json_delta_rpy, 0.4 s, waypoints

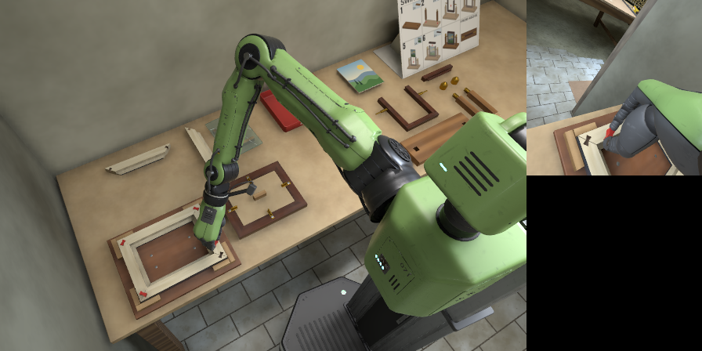R 389 -311 929, 2 -1 -100, 69 72 1, 4, tips 15 34 124, 16 61 125, 6 45 64, -10 42 57. Base. Camera 437 134 1922, -21 -50 -84, -92 38 1

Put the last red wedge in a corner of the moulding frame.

{"arm": {"position": {"x": -3.9, "y": 10.3, "z": 4.1}, "rotation": {"roll": 0.4, "pitch": 1.2, "yaw": 4.2}, "grip": 0.00, "thumb": {"thumb_x": 0.9, "thumb_y": 7.8, "thumb_z": -2.1}, "index": {"index_x": 0.9, "index_y": -6.0, "index_z": -1.6}, "middle": {"middle_x": 0.0, "middle_y": 0.0, "middle_z": -0.1}, "ring": {"ring_x": 0.0, "ring_y": -0.4, "ring_z": 0.3}}, "base": {"forward": 0.1, "left": 0.0, "turn_left": 0.0}}
